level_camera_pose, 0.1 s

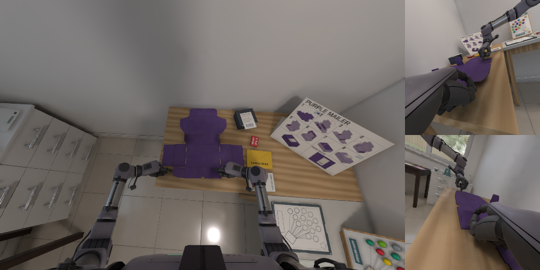R 124 865 77, -41 91 -11, -82 -31 48, 0, tips 33 78 95, 27 113 120, 5 40 64, -11 37 59, -27 36 54. L -237 855 80, 42 89 -14, -82 32 -47, 0, tips 33 -78 95, 25 -99 125, 5 -41 64, -11 -38 59, -27 -36 54. Base. Head 0 69. Camera 856, 0 93 36, 100 0 0
R531716269459591489418469548000t500500500i500500500m500500500r500500500l500500500 L441714270542589486418532453000t500500500i500500500m500500500r500500500l500500500 B500500500 E500500

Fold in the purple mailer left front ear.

R531718269464592487417475549000t500501500i498482506 L446710269544589485418533454000i502482494
